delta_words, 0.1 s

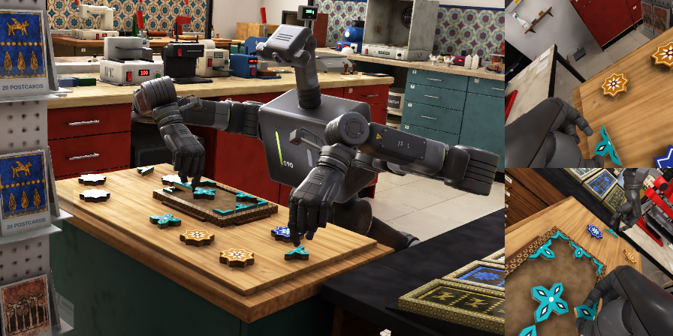R -120 421 1408, 0 100 0, 70 0 -71, 6, tips 16 32 125, 16 61 125, 7 45 63, -10 43 56, -22 41 51. L 129 431 1131, 0 100 0, 58 0 81, 18, tips 15 -24 124, 15 -70 126, 7 -44 74, -10 -40 66, -22 -39 60. Base. Camera 489, 2 26 97, 100 -7 0

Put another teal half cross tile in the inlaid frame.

R left 1 near 1 tipnear 1 cw 1 tipleft 3 close 6t502517495i502484494m500499501r500500500l500500500 L down 10 open 1t500500500i500500500m500500500r500500501l500501500 B500500500
